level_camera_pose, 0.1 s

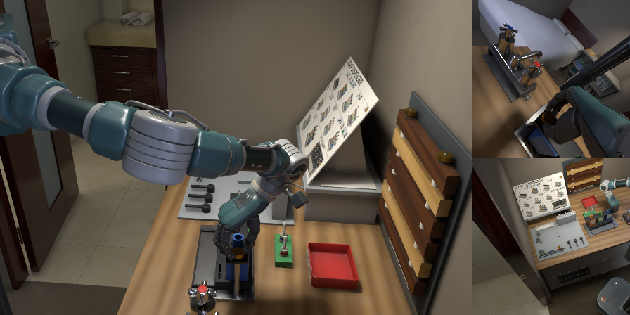R 19 609 715, 0 100 0, -94 0 -33, 18, tips 15 30 124, 24 65 125, 6 63 125, -9 40 63, -21 39 56. Base. Camera 750, 1 47 88, 100 -2 0
R505652429500600500406500467018t500500500i500500500m500500500r500500500l500500500 B500500500

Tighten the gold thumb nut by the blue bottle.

R504652429500600500401500511003t503520493i499490497m500491496r500500498l501500499
